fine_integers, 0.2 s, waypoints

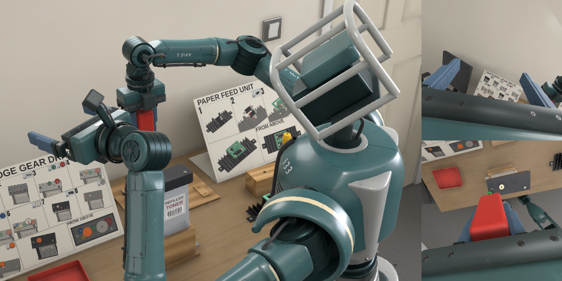R 528 -88 449, 1 0 -100, -57 -82 0, 42. L 474 295 679, 95 -30 -11, -30 -95 6, 110. Base. Camera -97 1033 1184, 32 -80 -52, -93 -37 0
52800,-8776,44874,29991,-9291,121,4184,47380,29492,67941,21582,-2650,19075,11000,0,0,0

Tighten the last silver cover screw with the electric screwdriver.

52793,-8776,45224,30016,-9223,143,2556,47377,29492,67933,21578,-2646,19076,11000,-5,-5,4
